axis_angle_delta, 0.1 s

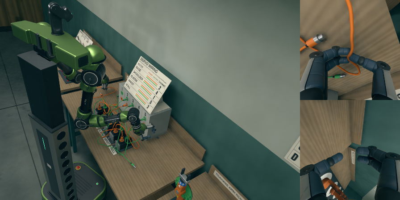R 320 -532 235, 66 -50 -57, 57 -17 81, 30, tips 0 -24 129, 12 22 130, -12 23 130. L 702 303 34, 11 -5 -99, 92 38 8, 0, tips 0 5 126, 12 -7 129, -12 -6 129. Base. Camera -678 -1087 1359, 69 42 -59, 59 -80 11

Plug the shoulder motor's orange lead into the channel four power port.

right position: 0.0 0.0 0.0; rotation: 0.81 0.50 -0.32 0.1; thumb: 0.0 0.0 0.0; index: 0.0 0.0 0.0; middle: 0.0 0.0 0.0
left position: 0.7 1.0 -1.9; rotation: 0.10 -0.36 -0.93 2.8; thumb: 0.0 -1.6 -1.2; index: 0.0 1.5 -0.9; middle: 0.0 1.5 -0.9
